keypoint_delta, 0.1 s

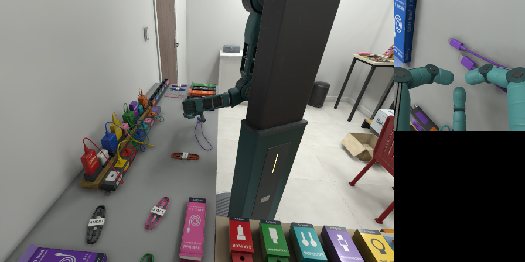R 5 539 1019, 3 82 57, -31 55 -78, 19, tips 0 -18 136, 15 9 136, -15 9 136. Base. Camera 580, 1 53 85, 100 -1 0

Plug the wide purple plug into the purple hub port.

R503516493483478521472486520t500500500i500500500m500500500 B500500500
